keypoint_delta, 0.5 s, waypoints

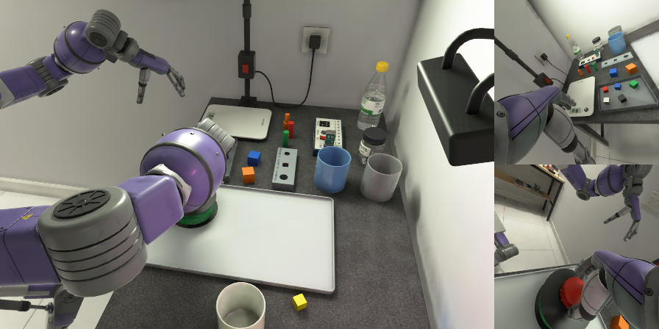R -137 576 584, 0 100 0, -55 0 84, 47, tips 8 14 124, 25 75 125, 6 76 125, -11 43 55. L -245 497 878, 0 100 0, -94 0 -35, 96, tips 15 12 123, 21 -106 124, 4 -106 125, -13 -107 122. Base. Camera 649, 0 65 76, 100 0 0

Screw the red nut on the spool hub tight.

R501499499502500496498500504t500499500i500501500m500501500r500500500 L501500500500501500500501500 B500500500
